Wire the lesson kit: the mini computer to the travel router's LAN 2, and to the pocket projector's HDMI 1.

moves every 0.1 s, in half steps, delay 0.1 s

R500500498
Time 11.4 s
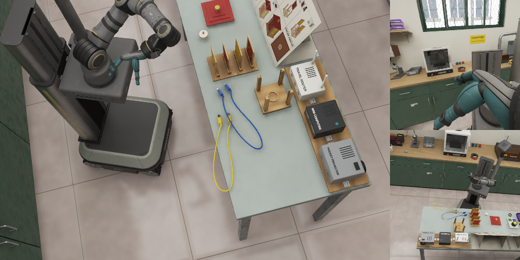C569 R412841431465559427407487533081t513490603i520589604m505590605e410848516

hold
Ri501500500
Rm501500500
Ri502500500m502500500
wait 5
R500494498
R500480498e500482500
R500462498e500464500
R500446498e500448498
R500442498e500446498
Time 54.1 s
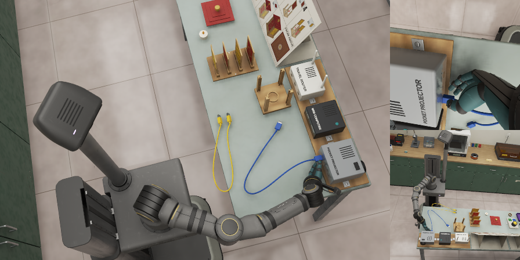C569 R585915370539520590476596489017t509526603i522555605m504557605e498869303

R489454463m501498500
R492464475500498500500i500499500
R495480486
hold
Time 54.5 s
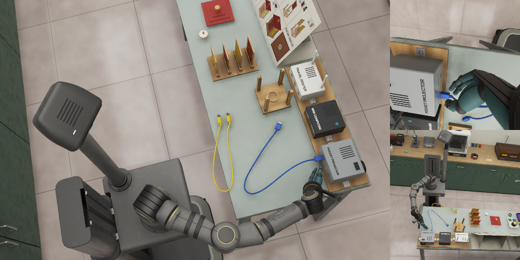C569 R583908363539520590476596489019t512524604i520556605m506556605e496865297

hold
hold
R492490503496500498500t501496500i500504500m500503500
R482480505488500495500t501490500i500510500m500509500
R461464509477500490500t500489500i500510500m500510500
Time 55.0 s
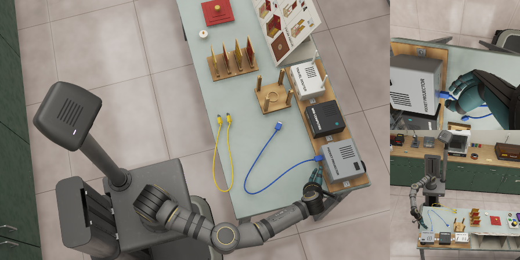C569 R582906363539520590476596488020t512524604i520556605m506556605e495864296

R445452512467500486500
R427438517457500481500
R416430520449500478500
R408424522445500478500
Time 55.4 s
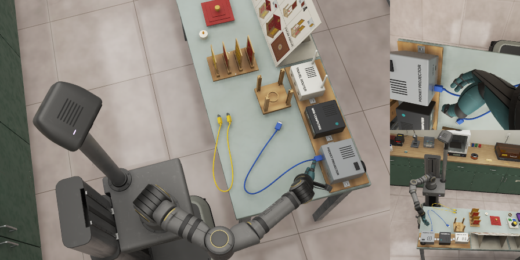C569 R574899365541533585485594471040t512513604i520565605m506566605e491851291

R406424521445500478500
R406426523446500476500
R410428524446500476500
R418432522449500478500e446412556
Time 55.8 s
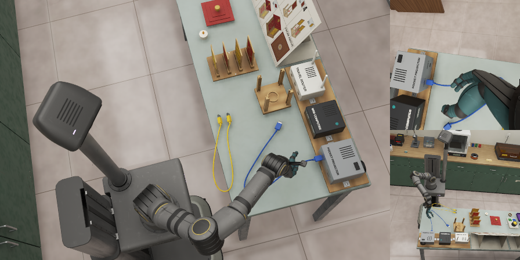C569 R557886367548553570498580441040t512513604i520566605m506566605e481825295

R428440519455500483500
R447454514467500488500
R463470511476500492500
R481484507
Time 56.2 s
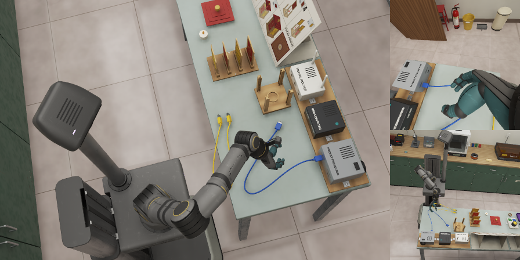C569 R544875370556564553507560420040t512513604i520566605m506566605e472811304

hold
R500498500
R502500498500498500500
hold
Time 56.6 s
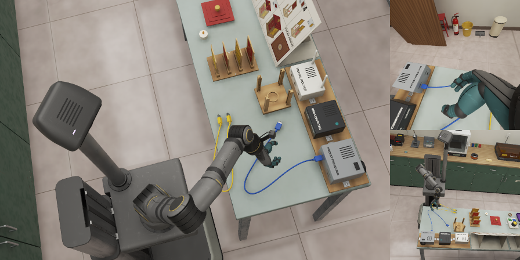C569 R541874371557566549507556417040t512513604i520566605m506566605e470810306

hold
B500501500
B501507500
R500498500 B504519500
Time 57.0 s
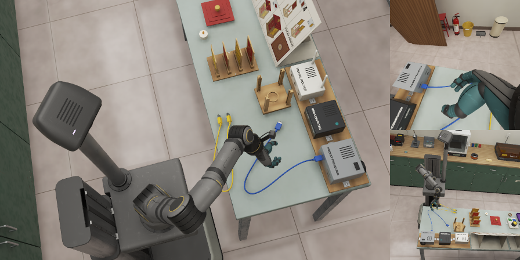C569 R541874371557566550508556417040t512513604i520566605m506566605e470810306

B507534500
B510547500
B511556500
B512561500
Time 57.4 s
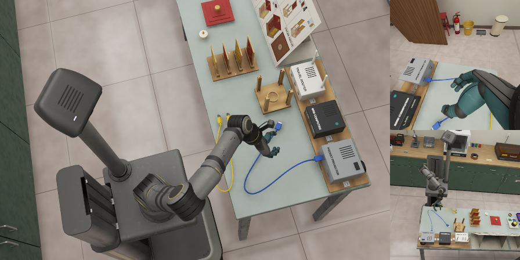C569 R541873380557566550508556417040t512513604i520566605m506566605e470810318

B512563499
B512561499
B511555500
B510546500
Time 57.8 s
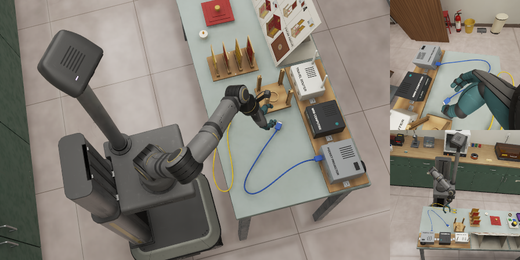C569 R540873409557566550508556417040t512513604i520566605m506566605e468810344

B507535500
B504521500
hold
hold
